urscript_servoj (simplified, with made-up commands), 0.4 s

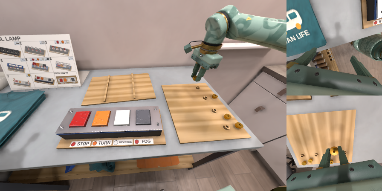R joints 135 61 -109 97 -115 114 -93, 546 -365 920, 0 -1 -100, 100 -2 0, 24. L joints 92 86 -51 115 156 -145 46, 424 444 940, 0 0 -100, -66 -75 0, 110. Torso joints 158. Base. Head -14 46. Camera 232 -20 1190, 68 -17 -72, -25 -97 0
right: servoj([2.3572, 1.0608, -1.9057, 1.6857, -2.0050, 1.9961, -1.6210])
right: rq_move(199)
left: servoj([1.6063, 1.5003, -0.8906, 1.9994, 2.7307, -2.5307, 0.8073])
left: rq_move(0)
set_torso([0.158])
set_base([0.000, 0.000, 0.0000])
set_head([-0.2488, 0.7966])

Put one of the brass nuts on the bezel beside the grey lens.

right: servoj([2.3000, 0.9607, -1.7763, 1.9406, -1.9503, 1.9714, -1.2303])
right: rq_move(219)
left: servoj([1.6057, 1.5008, -0.8903, 1.9994, 2.7290, -2.5290, 0.8052])
set_base([0.000, 0.000, -0.0001])
